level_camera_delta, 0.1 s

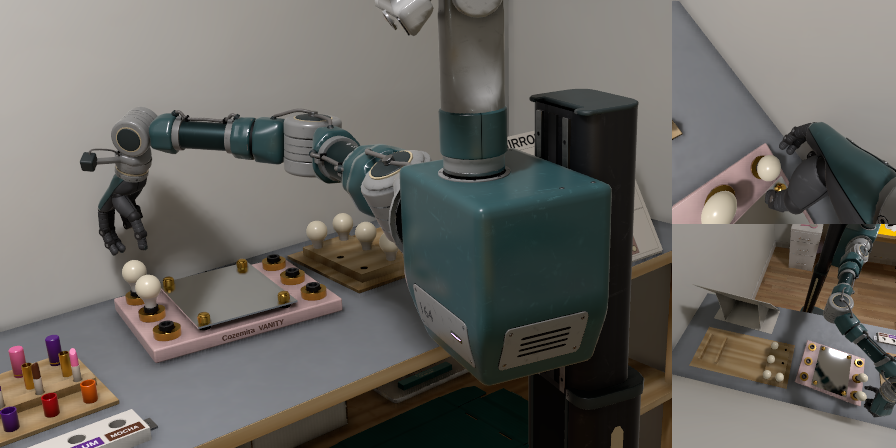R -420 536 1527, 20 97 -15, -77 26 59, 60, tips 15 9 124, 24 84 125, 6 84 125, -10 40 66, -22 39 60. Base. Camera 677, -2 32 95, 100 7 0

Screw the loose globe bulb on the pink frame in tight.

R500510500500498501501t500499500i500501500m500501500r500500500l500500499 B500500500
